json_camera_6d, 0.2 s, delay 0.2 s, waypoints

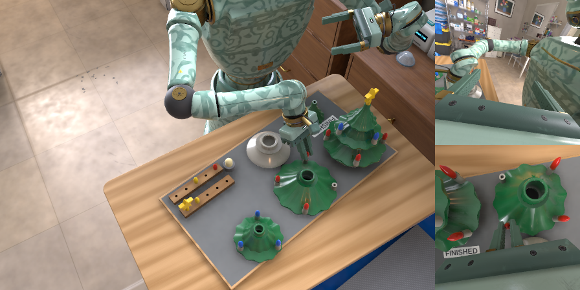R 261 25 1247, 33 76 56, -73 58 -36, 12. L 313 -303 1171, -98 17 13, -8 -84 54, 110. Base. Camera 1115, -5 -57 -82
{"right": {"position": [0.261, 0.025, 1.247], "rotation": [0.594, 0.291, -0.750, -0.734, 0.577, -0.357], "gripper": 0.012}, "left": {"position": [0.313, -0.303, 1.171], "rotation": [-0.205, -0.521, -0.828, -0.076, -0.835, 0.545], "gripper": 0.110}, "base": [0.000, 0.000, 0.000]}

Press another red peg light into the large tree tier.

{"right": {"position": [0.262, 0.035, 1.262], "rotation": [0.593, 0.289, -0.751, -0.734, 0.577, -0.358], "gripper": 0.000}, "left": {"position": [0.313, -0.303, 1.171], "rotation": [-0.205, -0.522, -0.828, -0.076, -0.835, 0.545], "gripper": 0.110}, "base": [0.000, 0.000, 0.000]}
